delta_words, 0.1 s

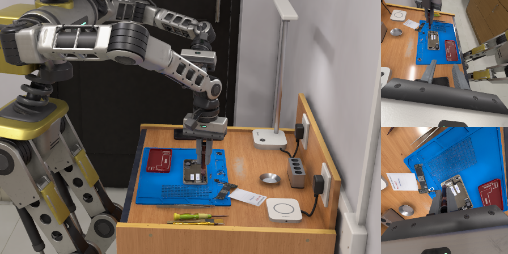R 57 744 1567, 0 100 0, -97 0 26, 11. L 22 641 1889, -19 60 -78, -97 0 24, 40. Base. Camera 825, 1 38 92, 100 -3 0

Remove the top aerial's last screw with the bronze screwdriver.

R down 2 tipaway 0 close 11 L right 0 tipaway 0 B500500500
